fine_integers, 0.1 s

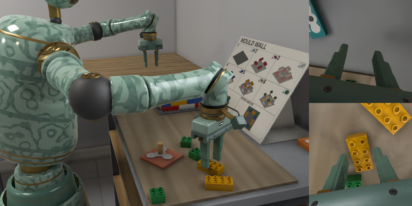R 438 -529 42, -1 0 -100, -91 -42 0, 41. L 575 284 112, 0 -1 -100, 99 -14 1, 41. Base. Camera 63 -1149 459, 32 88 -34, 93 -35 -3
43849,-52851,4249,-26428,16972,112,4145,57534,28352,11168,23609,20595,-30,4147,0,0,0

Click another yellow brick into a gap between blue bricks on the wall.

43756,-52878,3262,-26419,16961,82,4145,57531,28386,11159,23607,20595,-33,4147,-15,2,0
